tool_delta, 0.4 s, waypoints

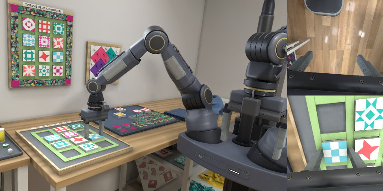R -185 387 944, 0 100 0, -70 0 -72, 63. L 267 192 499, 0 100 0, 70 0 -71, 110. Base. Camera 421, 2 19 98, 100 -9 0

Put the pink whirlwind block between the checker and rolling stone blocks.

R493481477 L500500500500500500500 B500500500
